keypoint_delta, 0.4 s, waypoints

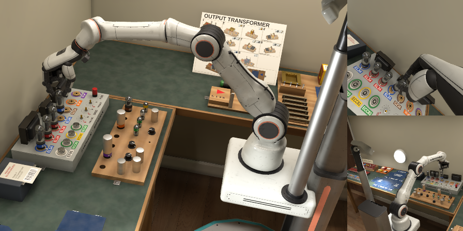R -351 972 1454, 0 100 -1, -100 0 -1, 11, tips 22 45 176, 22 89 178, 9 64 88, -14 61 80, -31 59 72. Base. Camera 1152, 5 58 81, 100 -9 0

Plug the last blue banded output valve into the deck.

R501511500486500502508500503t505542482i508458481m500499501r500500500l501500500 B500500500
